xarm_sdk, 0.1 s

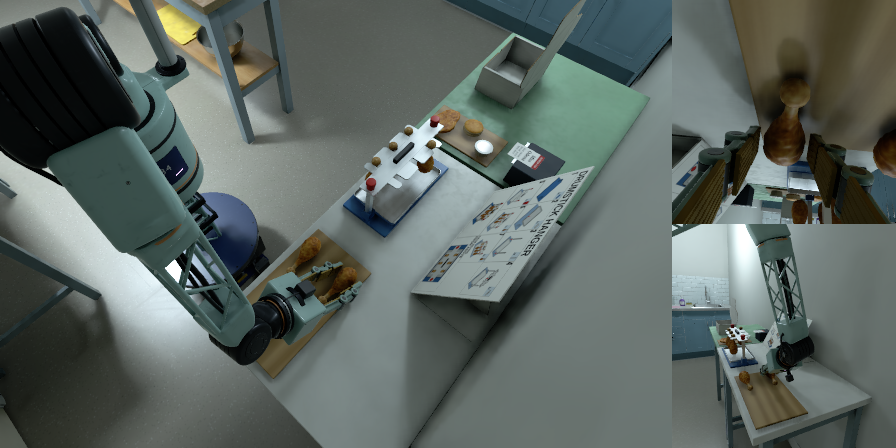R 775 93 43, 7 78 -63, -100 9 1, 59. Base. Camera 982 -157 956, -32 35 -88, 74 67 -1
arm.set_servo_cartesian([775.4, 92.9, 42.8, 179.5, 51.3, -95.7])
arm.set_gripper_position(286)
base.move(0.0, 0.0, 0.0)

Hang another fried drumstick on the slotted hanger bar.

arm.set_servo_cartesian([775.4, 95.2, 37.9, 179.7, 51.1, -95.7])
base.move(0.1, 0.0, 0.0)
